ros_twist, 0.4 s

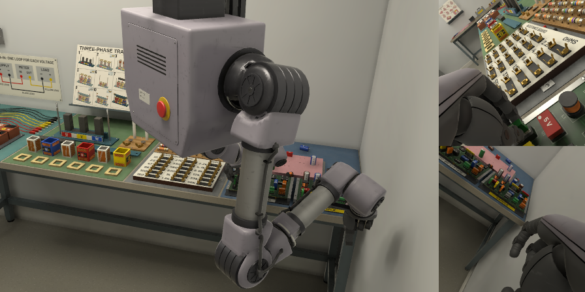R 369 -215 158, 1 0 -100, 81 58 1, 23, tips 15 20 108, 23 73 109, 5 43 74, -11 40 66, -27 38 59. L 440 361 38, -5 8 -100, 62 -78 -9, 0, tips 15 -40 124, 21 -56 125, 5 -55 124, -12 -43 55, -28 -40 51. Base. Camera -466 -755 844, 54 73 -42, 81 -58 3

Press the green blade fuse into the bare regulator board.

right_twist: {linear: {x: 0.000, y: 0.000, z: 0.000}, angular: {x: 0.00, y: 0.00, z: 0.00}}
right_gripper: {position: 0.024}
right_thumb: {thumb_x: 0.000, thumb_y: 0.000, thumb_z: 0.000}
right_index: {index_x: 0.000, index_y: 0.000, index_z: 0.000}
right_middle: {middle_x: 0.000, middle_y: 0.000, middle_z: 0.000}
right_ring: {ring_x: 0.000, ring_y: 0.000, ring_z: 0.000}
right_little: {little_x: 0.000, little_y: 0.000, little_z: 0.000}
left_twist: {linear: {x: -0.005, y: -0.004, z: -0.016}, angular: {x: 0.00, y: 0.00, z: 0.00}}
left_gripper: {position: 0.000}
left_thumb: {thumb_x: 0.000, thumb_y: -0.007, thumb_z: -0.010}
left_index: {index_x: 0.000, index_y: 0.005, index_z: -0.003}
left_middle: {middle_x: 0.000, middle_y: 0.002, middle_z: -0.003}
left_ring: {ring_x: 0.000, ring_y: 0.000, ring_z: 0.000}
left_little: {little_x: 0.000, little_y: 0.000, little_z: 0.000}
cmd_vel: {linear: {x: 0.000, y: 0.000}, angular: {z: 0.000}}
